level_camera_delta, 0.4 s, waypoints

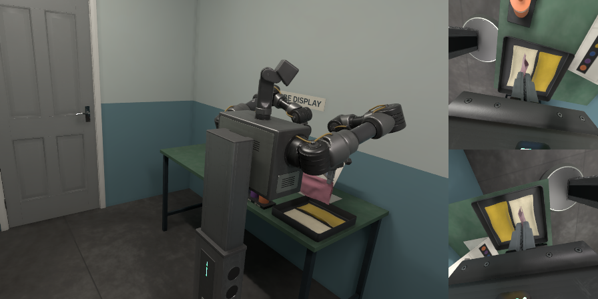R 554 553 1384, 0 100 0, -80 0 -60, 3. L 428 555 1551, 0 100 0, 79 0 61, 2. Base. Camera 1636, 2 30 95, 100 -7 0

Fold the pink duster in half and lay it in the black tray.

R501499499500501500501 L501500499500500500498
